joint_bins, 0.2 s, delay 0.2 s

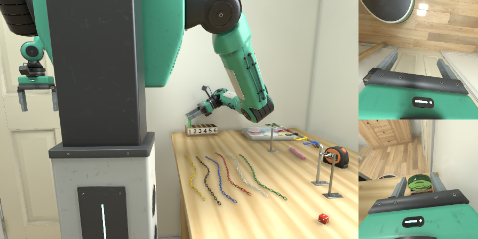R joints 31 29 -24 70 -82 88 -87, 618 -206 103, -10 88 -47, 99 12 0, 65. L joints 120 -15 138 142 101 44 61, 315 388 202, 0 0 -100, 0 100 0, 110. Torso joints 719. Base. Camera -571 -141 333, 98 -1 -20, -1 -100 -1

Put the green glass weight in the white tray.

130 142 123 143 117 130 143 128 128 128 128 128 128 128 128 255 128 128 128 128
